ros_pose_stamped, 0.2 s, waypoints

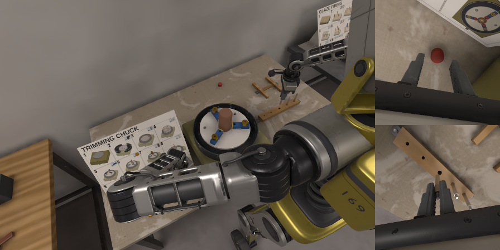R 427 -274 121, 0 0 -100, 84 -55 0, 9. L 298 356 45, 0 0 -100, 27 -96 0, 46. Base. Camera -45 386 895, 57 -16 -80, -42 -90 -12
right_pose: {position: {x: 0.4270, y: -0.2741, z: 0.1214}, orientation: {x: 0.880, y: 0.476, z: 0.001, w: 0.001}}
right_gripper: {position: 0.0085}
left_pose: {position: {x: 0.2982, y: 0.3557, z: 0.0452}, orientation: {x: 0.991, y: 0.134, z: 0.002, w: 0.000}}
left_gripper: {position: 0.0457}
base: {forward: 0.0000, left: 0.0000, turn_left: 0.000}

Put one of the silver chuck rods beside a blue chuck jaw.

right_pose: {position: {x: 0.4283, y: -0.2408, z: 0.1495}, orientation: {x: 0.901, y: 0.435, z: 0.001, w: 0.001}}
right_gripper: {position: 0.0004}
left_pose: {position: {x: 0.2984, y: 0.3558, z: 0.0450}, orientation: {x: 0.991, y: 0.134, z: 0.002, w: 0.000}}
base: {forward: 0.0002, left: 0.0000, turn_left: 0.000}
